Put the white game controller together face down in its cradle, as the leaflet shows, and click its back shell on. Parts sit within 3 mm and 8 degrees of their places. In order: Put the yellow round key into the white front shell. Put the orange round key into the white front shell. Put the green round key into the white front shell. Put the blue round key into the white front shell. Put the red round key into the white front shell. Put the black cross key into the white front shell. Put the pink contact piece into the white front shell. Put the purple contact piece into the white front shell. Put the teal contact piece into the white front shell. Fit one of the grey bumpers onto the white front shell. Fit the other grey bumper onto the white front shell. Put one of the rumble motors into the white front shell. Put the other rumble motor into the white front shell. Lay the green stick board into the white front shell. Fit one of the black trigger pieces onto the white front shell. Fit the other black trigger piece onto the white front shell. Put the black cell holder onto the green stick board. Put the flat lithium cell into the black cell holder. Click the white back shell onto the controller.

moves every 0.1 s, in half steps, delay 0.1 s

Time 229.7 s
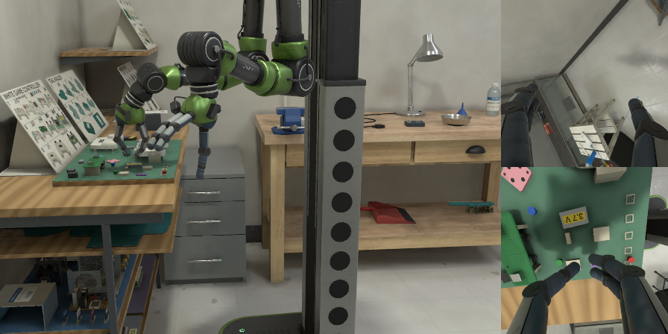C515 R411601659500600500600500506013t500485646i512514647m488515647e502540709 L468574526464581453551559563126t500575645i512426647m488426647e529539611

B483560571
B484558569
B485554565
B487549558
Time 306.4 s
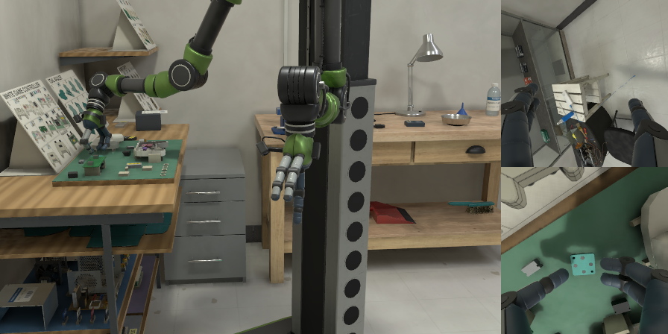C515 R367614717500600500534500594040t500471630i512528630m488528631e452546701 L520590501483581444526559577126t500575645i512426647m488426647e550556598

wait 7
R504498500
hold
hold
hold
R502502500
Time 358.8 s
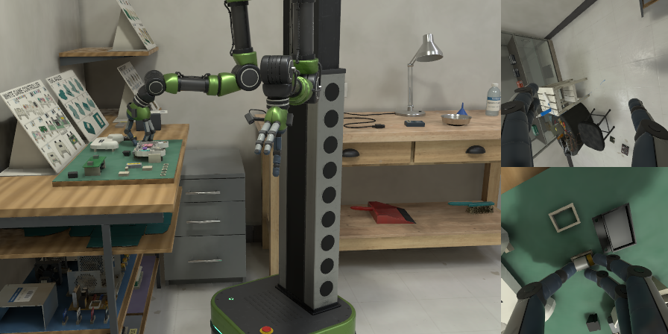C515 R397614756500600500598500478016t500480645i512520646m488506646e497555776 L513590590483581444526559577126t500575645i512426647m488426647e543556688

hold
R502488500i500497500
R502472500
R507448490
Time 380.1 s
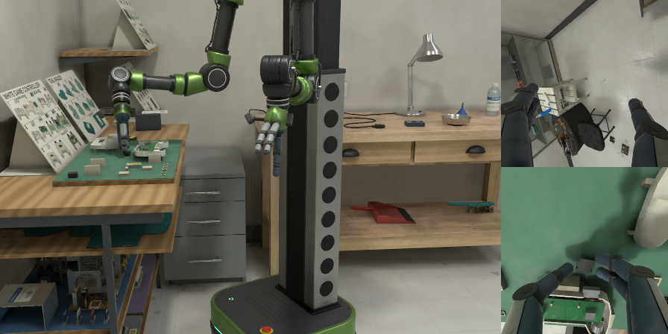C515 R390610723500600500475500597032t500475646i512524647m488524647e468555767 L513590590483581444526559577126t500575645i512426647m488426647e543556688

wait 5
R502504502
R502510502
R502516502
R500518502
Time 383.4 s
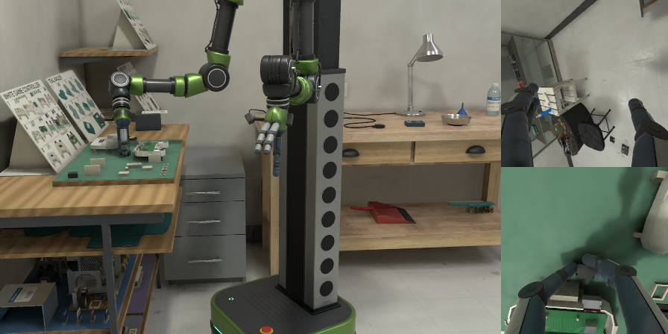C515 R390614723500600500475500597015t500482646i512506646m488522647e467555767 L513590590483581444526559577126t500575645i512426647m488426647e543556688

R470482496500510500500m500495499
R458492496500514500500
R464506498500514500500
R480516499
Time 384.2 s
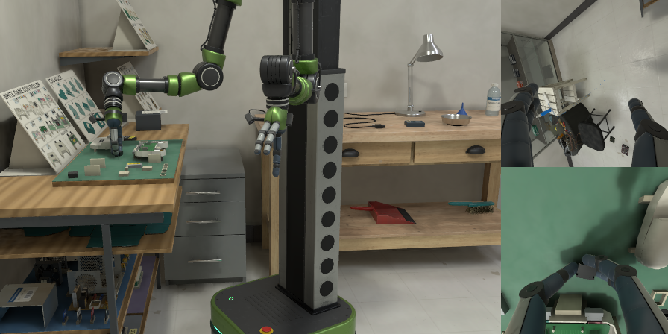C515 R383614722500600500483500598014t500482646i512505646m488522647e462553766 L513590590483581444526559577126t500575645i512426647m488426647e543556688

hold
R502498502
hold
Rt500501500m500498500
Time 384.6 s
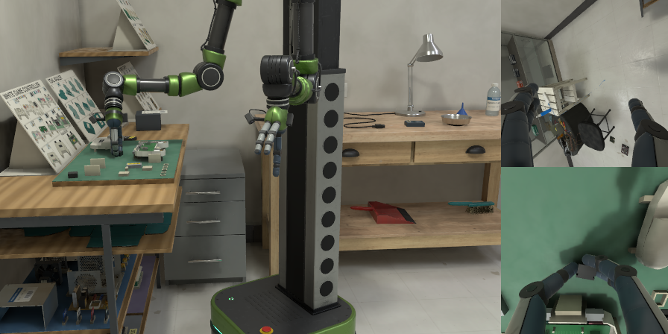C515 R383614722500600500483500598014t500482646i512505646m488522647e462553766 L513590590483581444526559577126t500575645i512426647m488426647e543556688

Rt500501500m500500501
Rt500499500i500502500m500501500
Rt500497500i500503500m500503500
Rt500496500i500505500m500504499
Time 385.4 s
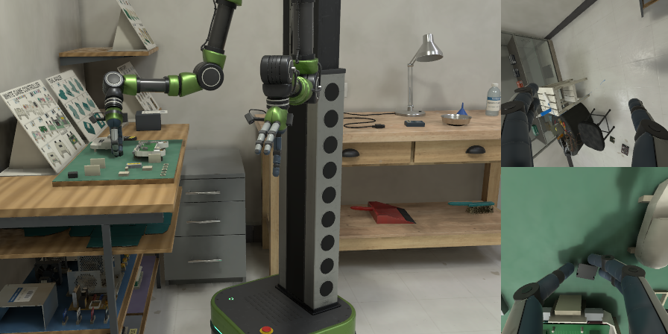C515 R383614722500600500483500598029t500476645i512516646m488528647e462553766 L513590590483581444526559577126t500575645i512426647m488426647e543556688

Ri500503500
hold
hold
R502482500498500508500
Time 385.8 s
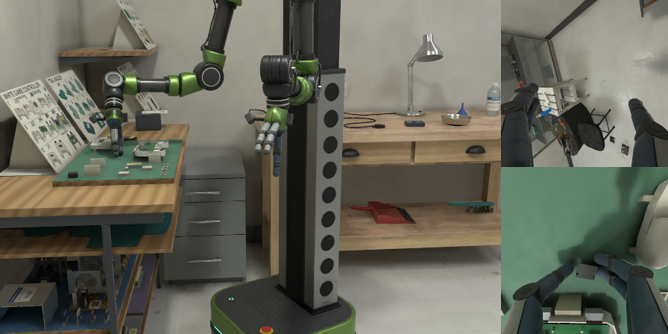C515 R383614722500600500483500598031t500475646i512523647m488524647e462553766 L513590590483581444526559577126t500575645i512426647m488426647e543556688

R504466502493494518500
R506460502488472535500
R508462504485444549500
R508470504493418556500
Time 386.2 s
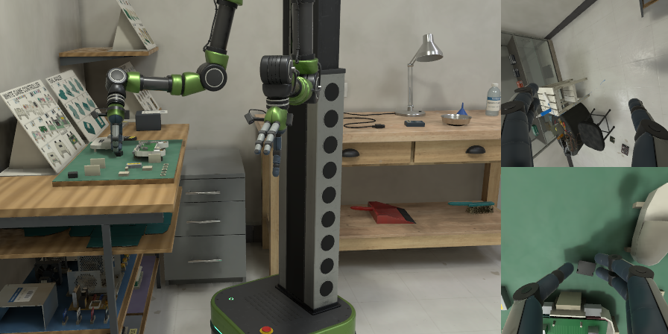C515 R383610722491600497478501598031t500475646i512523647m488524647e467554767 L513590590483581444526559577126t500575645i512426647m488426647e543556688

R506476502503404558500
R504482502515398557500
R504484500523396555500
R504484500533396552500
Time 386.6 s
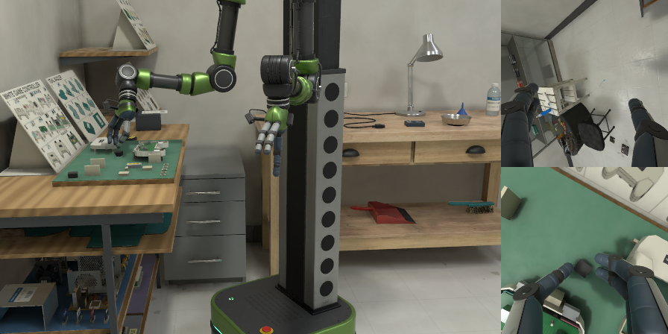C515 R383606723464592484435488575031t500475646i512523647m488523647e474556770 L513590590483581444526559577126t500575645i512426647m488426647e543556688

R506486500541396550500
R506488502548398547500
R506490502552398545500
R504490500558400541500
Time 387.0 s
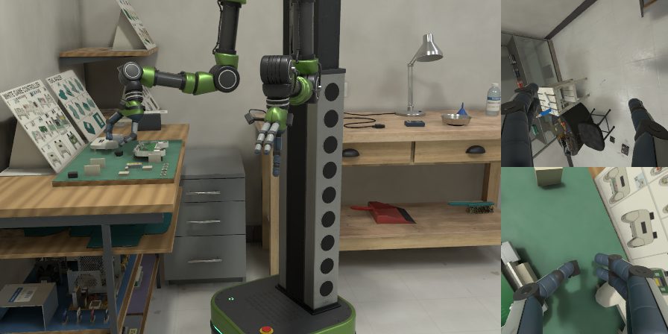C515 R383603722450583477414454521031t500475646i512523647m488523647e477556770 L513590590483581444526559577126t500575645i512426647m488426647e543556688

R502492500562402535500
R502492500564402531500
R502492502567402525500
R504494502569402522500
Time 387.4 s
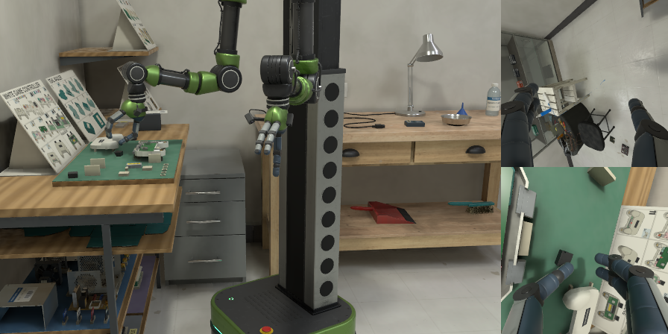C515 R383602722446580474433440457031t500475646i512523647m488523647e478556769 L513590590483581444526559577126t500575645i512426647m488426647e543556688

R504496502569402516500
R504502502568400510500
R504504502568398504500
R502508502564396495500
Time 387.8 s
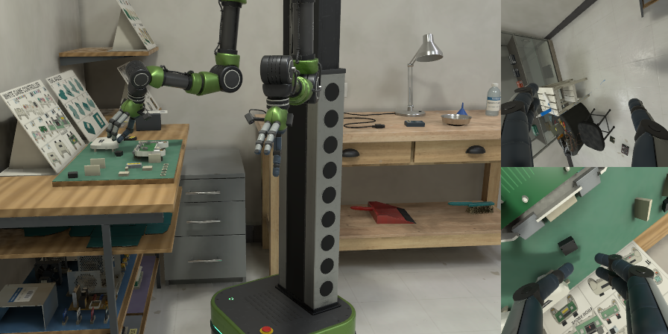C515 R384602723452584476478462410031t500475646i512523647m488523647e478556768 L513590590483581444526559577126t500575645i512426647m488426647e543556688

R502512500563396487500
R500514502557396481500
R500516500553394477500
R500516502545390474500
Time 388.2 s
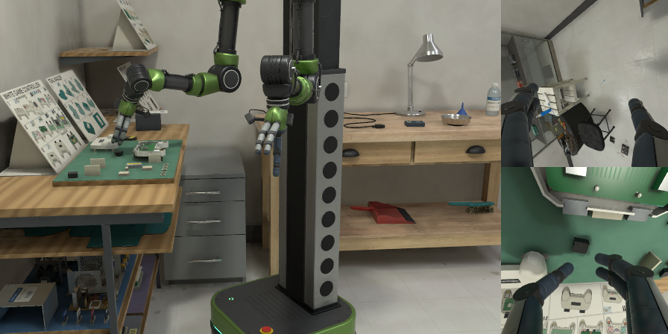C515 R384604722469594484535495406031t500475646i512523647m488523647e476556766 L513590590483581444526559577126t500575645i512426647m488426647e543556688

R500516502540390472500
R500516502532390472500
R498514502523396475500
R498510502513414485500
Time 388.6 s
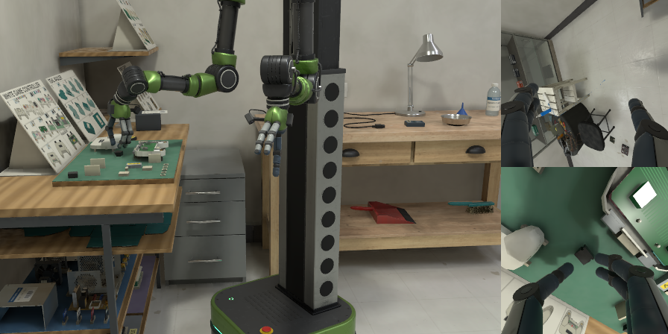C515 R385607722492600496583504445031t500475646i512523647m488523647e474555765 L513590590483581444526559577126t500575645i512426647m488426647e543556688

R498506502506436492500
R500502502502462498500
R502500502
hold
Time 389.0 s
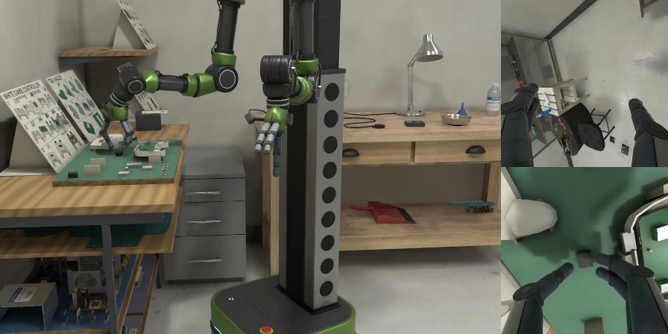C515 R384608723500600501599500484031t500475646i512523647m488523647e474556766 L513590590483581444526559577126t500575645i512426647m488426647e543556688

hold
hold
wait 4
R502504504498498500500
R502510504498496500500
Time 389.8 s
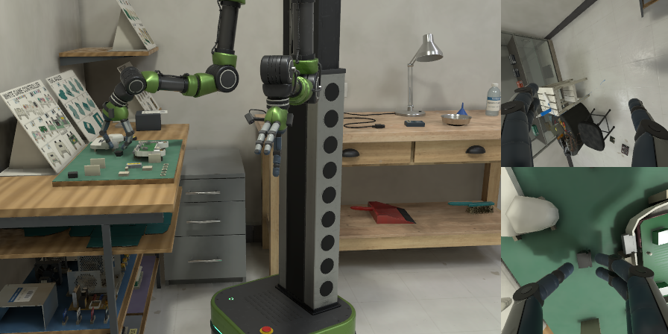C515 R384608723500600501599500486031t500475646i512523647m488523647e475556766 L513590590483581444526559577126t500575645i512426647m488426647e543556688

R502516504
R502518502
R502518502
R502516502
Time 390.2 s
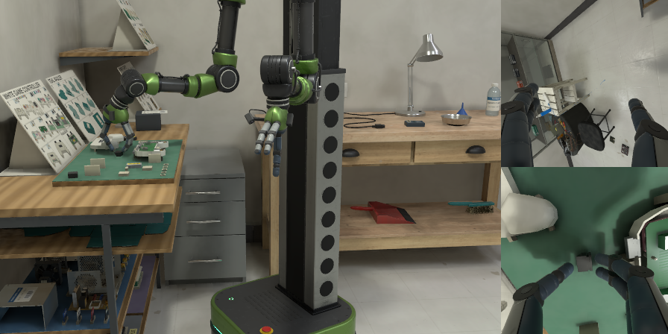C515 R384611723500600500599500488031t500475646i512523647m488523647e475556767 L513590590483581444526559577126t500575645i512426647m488426647e543556688

hold
hold
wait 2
Rt500505500i500495500m500494500
hold
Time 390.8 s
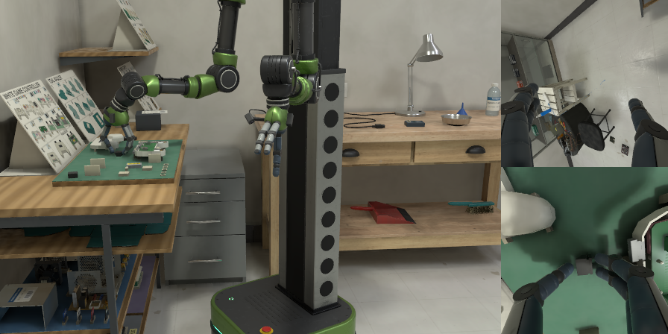C515 R385613723500600500599500488031t500475646i512523647m488523647e475556767 L513590590483581444526559577126t500575645i512426647m488426647e543556688

Rt500505500i500495500m500494500
Rt500505500i500495500m500494500
Rt500501500i500498500m500499500
Rt500504499i500497499m500497499
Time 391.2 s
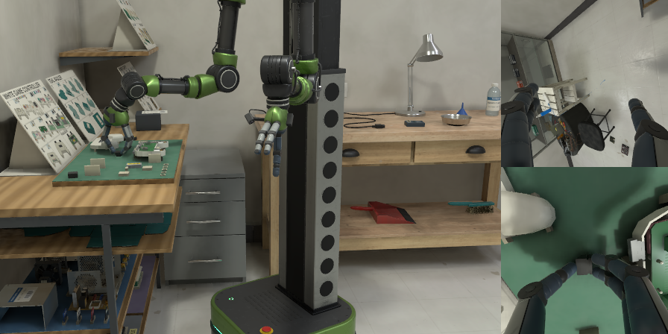C515 R385613723500600500599500488021t500480646i512518647m488518648e475556767 L513590590483581444526559577126t500575645i512426647m488426647e543556688

Rt500505498i500496498m500496498
Rt500507498i500495498m500494498
R502488500500498500500i500496499
R502468500t500506498m500495499
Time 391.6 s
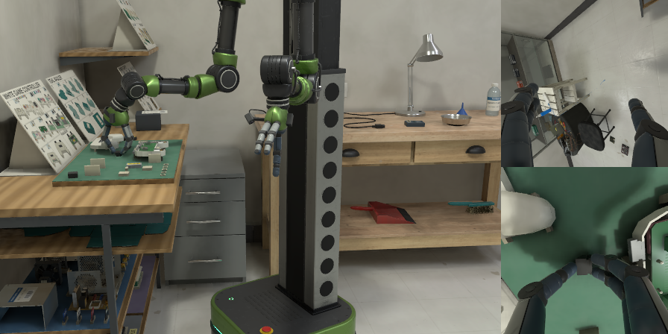C515 R385613723500600500599500488020t500481646i512518647m488517647e475556767 L513590590483581444526559577126t500575645i512426647m488426647e543556688

R513442489504492500500
R534416472510486501500
R561418445514478499500
R588444420516474499500
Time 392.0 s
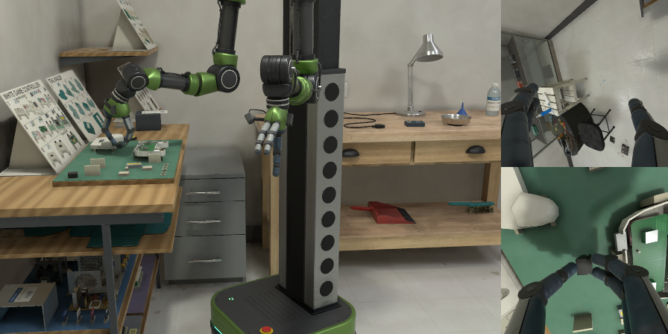C515 R387603720500600503600500493020t500481646i512518647m488518647e476556767 L513590590483581444526559577126t500575645i512426647m488426647e543556688

R590482419514476499500
R571514438510484499500
R542524464
R521520487
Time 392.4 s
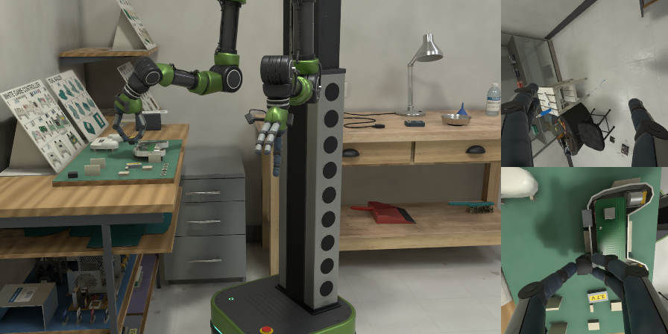C515 R400600709499599511600500506020t500481646i512518647m488518647e478556765 L513590590483581444526559577126t500575645i512426647m488426647e543556688

R508510496500498500500
hold
hold
hold
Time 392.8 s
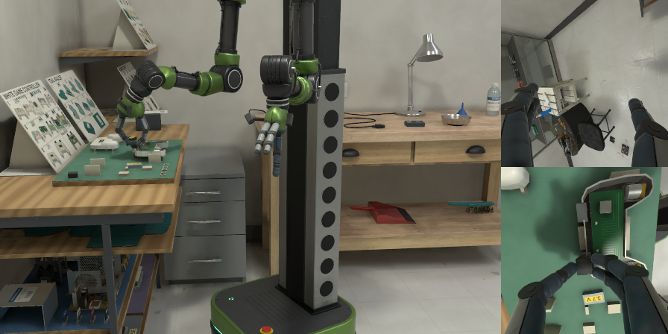C515 R402602707499599511600500507020t500481646i512518647m488518647e478556765 L513590590483581444526559577126t500575645i512426647m488426647e543556688

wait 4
R500500502496502500500
R500500504494502500500
R500502504
R500504502
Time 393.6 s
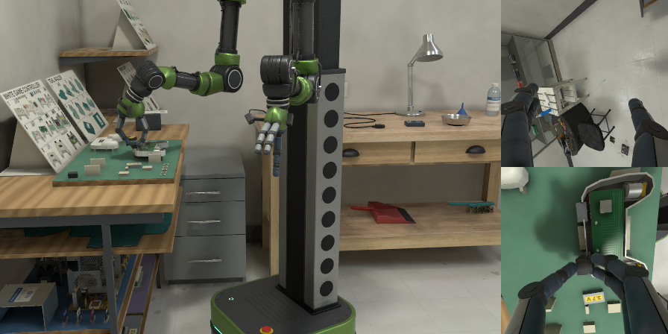C515 R402602707499600510600500506020t500481646i512518647m488518647e478556766 L513590590483581444526559577126t500575645i512426647m488426647e543556688

R500504502
hold
R500502500
hold
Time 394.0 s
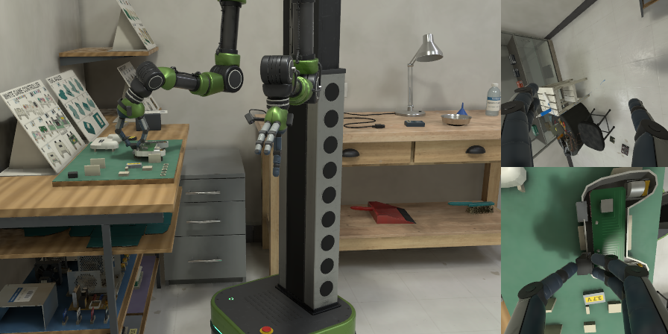C515 R402603707499600509600500506020t500481646i512518647m488518647e479556766 L513590590483581444526559577126t500575645i512426647m488426647e543556688

hold
R502500500
hold
R502502500
R502502504494500500500
R502502506488500499500
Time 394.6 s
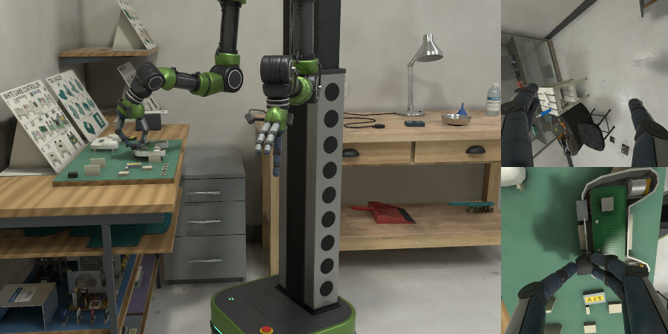C515 R402603707499600509600500506020t500481646i512518647m488518647e479556766 L513590590483581444526559577126t500575645i512426647m488426647e543556688

R502502508482500499500
R500502508480500499500
hold
R502500504
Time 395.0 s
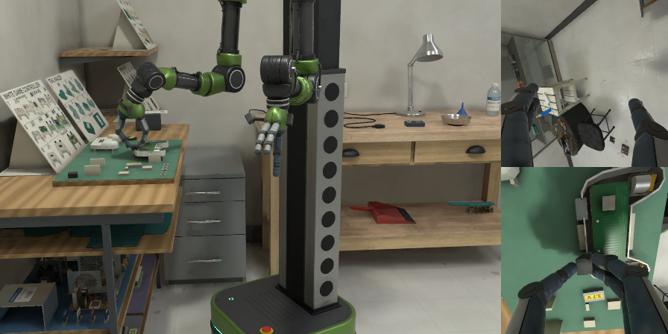C515 R402604708500600501600500506020t500481646i512518647m488518647e481556769 L513590590483581444526559577126t500575645i512426647m488426647e543556688

hold
hold
hold
hold
hold
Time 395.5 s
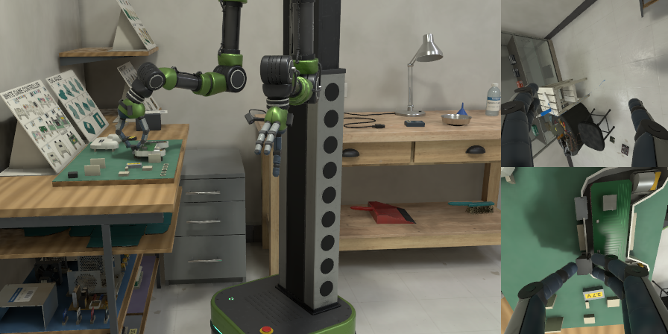C515 R402604708500600498600500506020t500481646i512518647m488518647e482556770 L513590590483581444526559577126t500575645i512426647m488426647e543556688

hold
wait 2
Rt500504499i500496499m500495498
Rt500501500i500499500m500498500
Rt500499500i500501500m500501500
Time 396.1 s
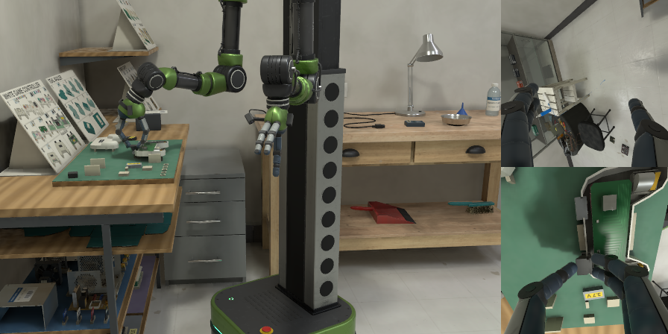C515 R402604708500600498600500506020t500481646i512518647m488518647e482556770 L513590590483581444526559577126t500575645i512426647m488426647e543556688

Rt500498500i500502500m500503500
Rt500497500i500504500m500504500
hold
Ri500502500
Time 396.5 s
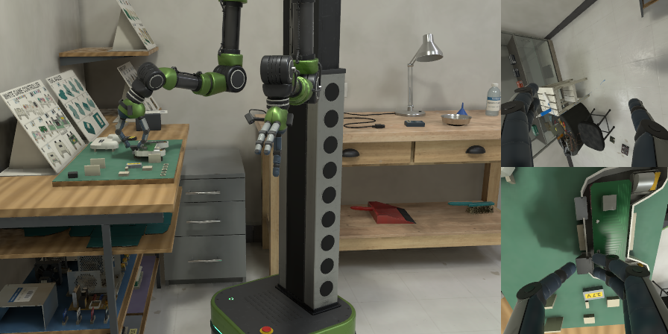C515 R402604708500600498600500506025t500478646i512520647m488520647e482556770 L513590590483581444526559577126t500575645i512426647m488426647e543556688

Rm500501499
R500496502i500499499m500500499
R500482502
R500466502
R502468500
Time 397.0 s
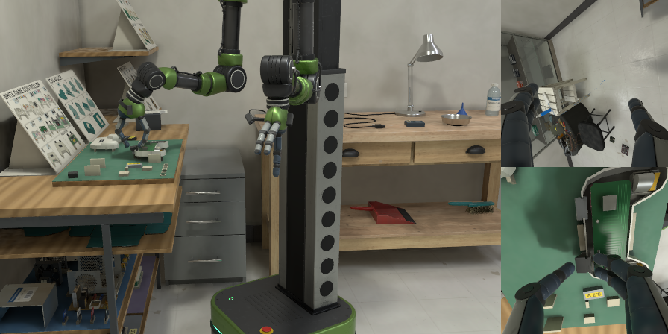C515 R402603708500600498600500506028t500477646i512521646m488522647e481556769 L513590590483581444526559577126t500575645i512426647m488426647e543556688

Rt500501499
hold
R502498502
hold
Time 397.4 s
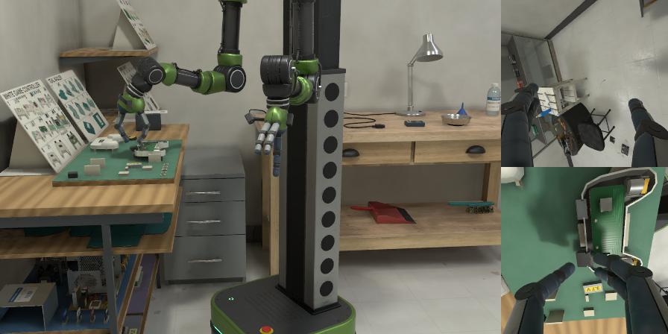C515 R402599708500600498600500506026t500478645i512521646m488522647e481556769 L513590590483581444526559577126t500575645i512426647m488426647e543556688

hold
B501503500
B505510500
B510520500
B515530500
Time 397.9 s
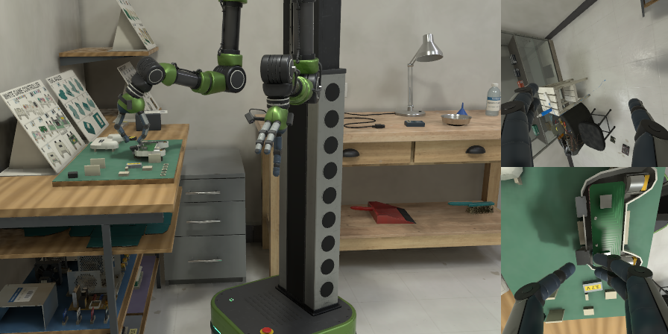C515 R402599706500600497600500506026t500478645i512521646m488522647e481556767 L513590588483581443526559576126t500575645i512426647m488426647e543556686

B519539499
B523547499
B526554499
B528558500
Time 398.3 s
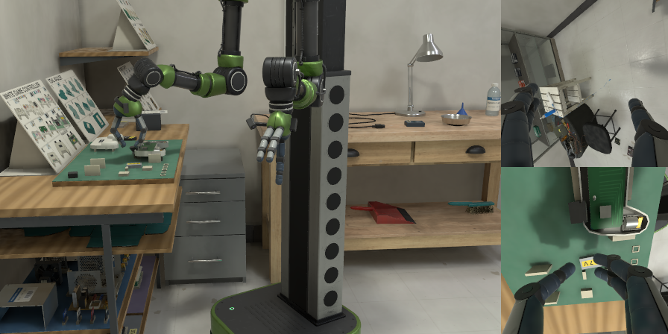C515 R403599686500600497600500506026t500478645i512521646m488522647e482556750 L514590567482581444526559577126t500575645i512426647m488426647e544556668

B529559500
B529559499
B529558499
B527554499
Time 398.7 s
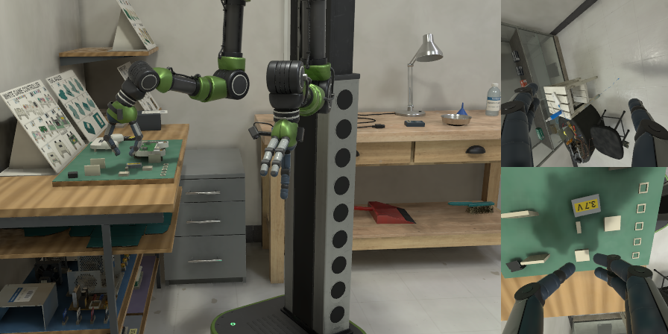C515 R405600658500600498600500506026t500478645i512521646m488522647e484556722 L516591539482581444526559577126t500575645i512426647m488426647e546556640

B524548500
B520541500
B516533500
B511523499
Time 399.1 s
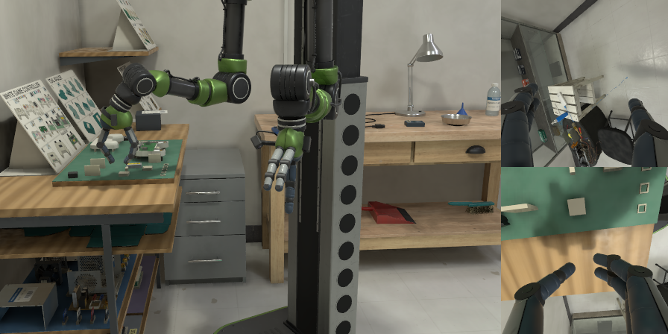C515 R406600635500600498600500505026t500478645i512521646m488522647e486556699 L517591517482581444526559577126t500575645i512426647m488426647e547556617

B506512499
hold
hold
hold
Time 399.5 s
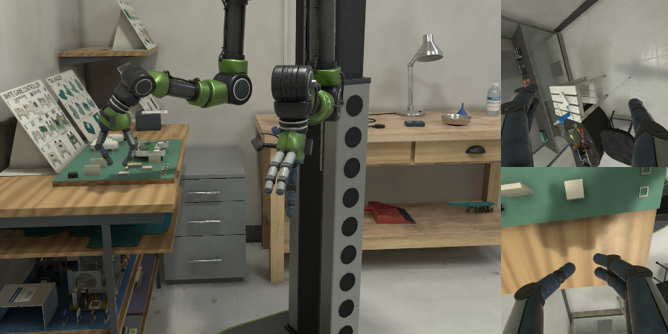C515 R406599631500600498600500505026t500478645i512521646m488522647e486556692 L517590513482581444526559577126t500575645i512426647m488426647e548556610

hold
hold
hold
hold
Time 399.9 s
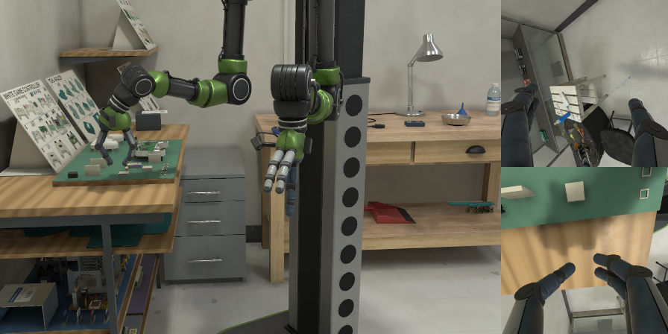C515 R406600631500600498600500505026t500478645i512521646m488522647e486556692 L517590512482581444526559577126t500575645i512426647m488426647e548556610

hold
hold
hold
hold
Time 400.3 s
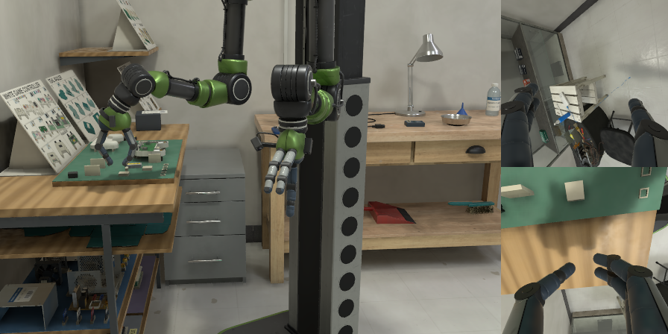C515 R406599631500600498600500505026t500478645i512521646m488522647e486556692 L517590512482581444526559577126t500575645i512426647m488426647e548556610

hold
R483496511500510500500
R463494522500524500500
R434492539502550500500
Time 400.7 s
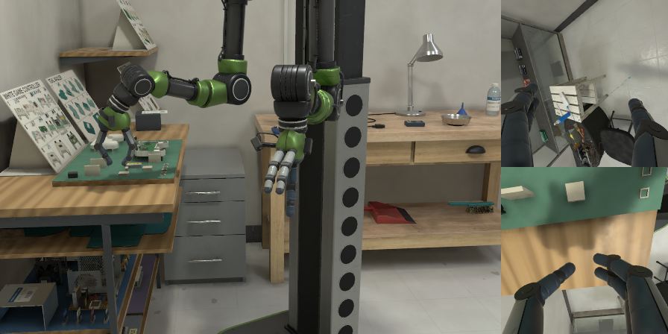C515 R405599632500600498600500503026t500478645i512521646m488522647e486556692 L517590512482581444526559577126t500575645i512426647m488426647e548556610

R413494552502574500500
R397496559502596500500
R393498561502608500500
R393502561504614500500
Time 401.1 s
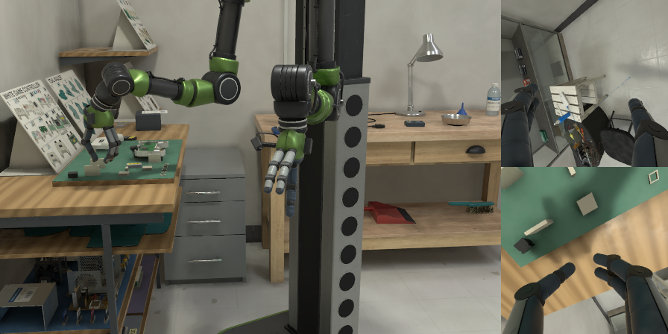C515 R391599640500600498592499461026t500478645i512521646m488522647e477555686 L517590512482581444526559577126t500575645i512426647m488426647e548556610

R393508563504616498500
R397522561504610498500
R407536555504598500500
R432544543502574500500
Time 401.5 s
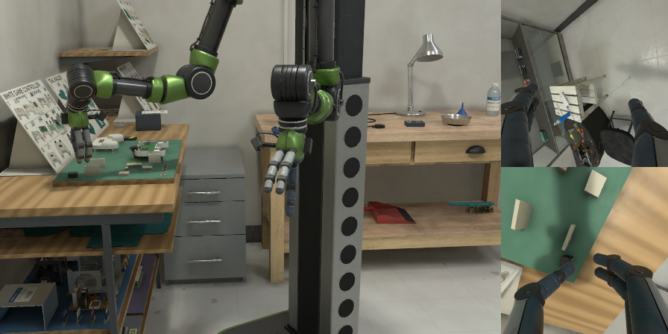C515 R373601649501600499550499413026t500478645i512521646m488522647e459549677 L517590512482581444526559577126t500575645i512426647m488426647e548556610

R459544526502550500500
R483532513
R496516506500512500500
hold
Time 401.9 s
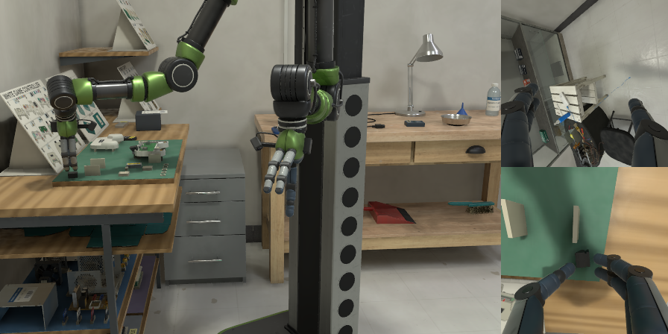C515 R365608654501600500524500403026t500478645i512521646m488522647e447543674 L517590512482581444526559576126t500575645i512426647m488426647e548556610

hold
hold
hold
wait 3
R504504504500498502500
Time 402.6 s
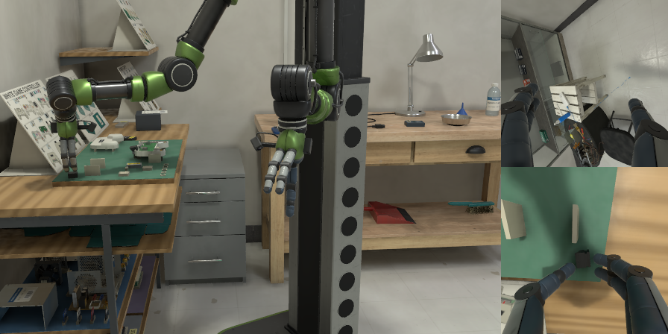C515 R365609654501600500523500403026t500478645i512521646m488522647e446543674 L517590512482581444526559577126t500575645i512426647m488426647e548556610

R504508504502496502500
R504514504
R502518502
R502518502
